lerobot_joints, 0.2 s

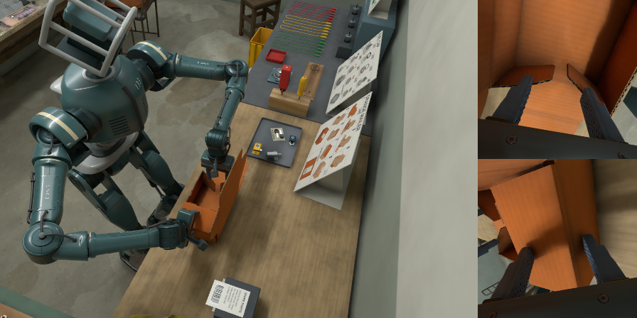R joints 80 54 -95 97 -59 57 -161, 447 -141 87, -10 65 -75, 12 -74 -66, 60. L joints 90 26 -100 103 85 -80 -1, 426 64 86, 3 1 -100, -98 -18 -3, 59. Torso joints 377. Base. Camera 804 -584 1100, -27 58 -77, 88 47 5
{"right_j1.pos": 79.5, "right_j2.pos": 53.5, "right_j3.pos": -95.5, "right_j4.pos": 96.8, "right_j5.pos": -58.5, "right_j6.pos": 57.1, "right_j7.pos": -160.8, "right_grip.pos": 55, "left_j1.pos": 89.5, "left_j2.pos": 26.0, "left_j3.pos": -100.0, "left_j4.pos": 103.3, "left_j5.pos": 85.4, "left_j6.pos": -80.1, "left_j7.pos": -1.5, "left_grip.pos": 53, "t1.pos": 376.7, "forward.pos": 0.0, "left.pos": 0.0, "turn_left.pos": 0.0}

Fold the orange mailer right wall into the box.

{"right_j1.pos": 81.8, "right_j2.pos": 48.5, "right_j3.pos": -98.4, "right_j4.pos": 94.3, "right_j5.pos": -62.0, "right_j6.pos": 60.9, "right_j7.pos": -154.6, "right_grip.pos": 55, "left_j1.pos": 88.8, "left_j2.pos": 26.0, "left_j3.pos": -100.7, "left_j4.pos": 102.8, "left_j5.pos": 84.6, "left_j6.pos": -79.4, "left_j7.pos": -1.7, "left_grip.pos": 54, "t1.pos": 376.0, "forward.pos": 0.0, "left.pos": 0.0, "turn_left.pos": 0.0}
